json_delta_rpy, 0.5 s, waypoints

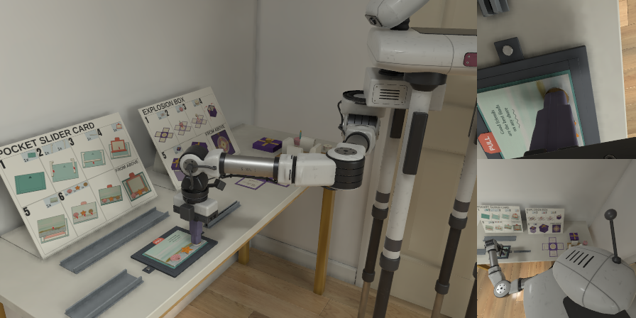R 658 401 826, 1 0 -100, -94 35 0, 0. Base. Camera 356 1326 1451, 19 -91 -38, -98 -21 1

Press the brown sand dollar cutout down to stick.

{"arm": {"position": {"x": 3.7, "y": -4.1, "z": 42.6}, "rotation": {"roll": -0.1, "pitch": 0.2, "yaw": 0.0}, "grip": 0.36}}
